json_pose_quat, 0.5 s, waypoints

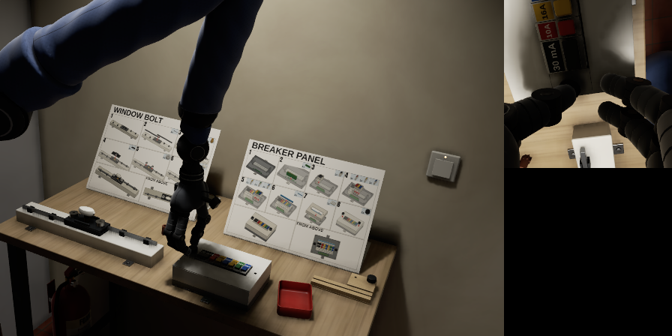R 193 -630 105, 1 0 -100, -74 68 -1, 22, tips 0 -23 177, 15 21 179, -15 22 178. Base. Camera -966 -582 829, 90 -15 -40, -12 -99 9
{"arm": {"position": [0.193, -0.630, 0.105], "rotation": [0.004, -0.402, 0.916, -0.004], "gripper": 0.022, "thumb": [0.000, -0.023, 0.177], "index": [0.015, 0.021, 0.179], "middle": [-0.015, 0.022, 0.178]}, "base": [0.000, 0.000, 0.000]}

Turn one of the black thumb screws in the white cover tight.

{"arm": {"position": [0.189, -0.645, 0.104], "rotation": [0.003, -0.766, 0.643, -0.007], "thumb": [0.000, -0.024, 0.176], "middle": [-0.015, 0.021, 0.178]}}
